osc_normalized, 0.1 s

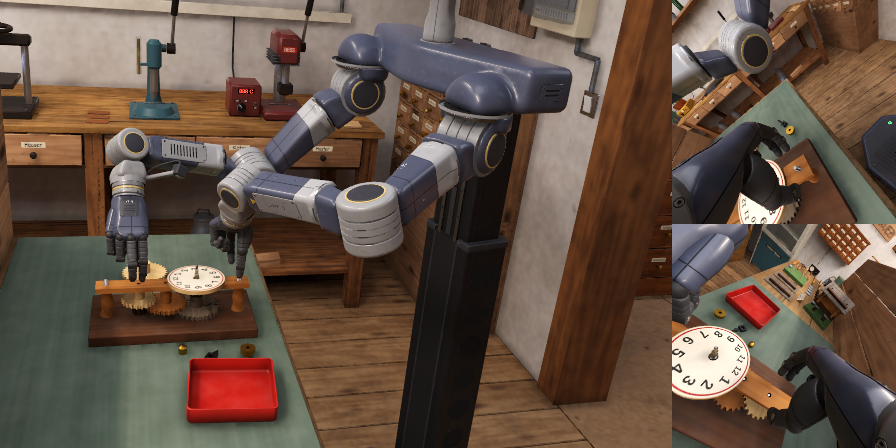R 600 -93 136, 0 0 -100, 20 98 0, 48, tips 15 15 125, 24 78 126, 6 78 125, -10 40 66, -21 39 59. L 408 -53 137, 0 0 -100, 21 98 0, 48, tips 15 -15 124, 24 -78 125, 6 -78 126, -10 -40 66, -21 -39 60. Base. Camera 870 1187 777, -44 -81 -38, -89 45 9

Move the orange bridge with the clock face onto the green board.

[0.000, -0.005, -0.030, 0.000, 0.001, -0.006, 0.00, 0.000, 0.000, 0.000, 0.000, 0.000, 0.000, 0.000, 0.000, 0.000, 0.000, 0.000, 0.000, 0.000, 0.000, 0.000, 0.002, -0.001, -0.027, 0.000, 0.000, 0.000, 0.01, 0.000, 0.000, 0.000, 0.000, 0.000, 0.000, 0.000, 0.000, 0.000, 0.000, 0.000, 0.000, 0.000, 0.000, 0.000, 0.000, 0.000, 0.000]
